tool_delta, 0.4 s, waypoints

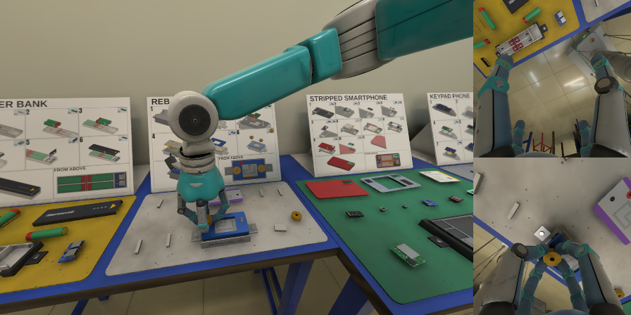R -65 263 239, 1 100 0, 99 -1 15, 19, tips 0 -15 123, 15 0 123, 0 18 122, -17 0 123. L -394 44 73, 0 100 0, 89 0 46, 126, tips 0 73 123, 73 0 123, 0 -73 123, -73 0 123. Base. Camera 313, 0 45 90, 100 0 0

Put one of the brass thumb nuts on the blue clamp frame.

R500500503500500500485t500511494i484502492m498481490r520502489 L500500500 B500500500
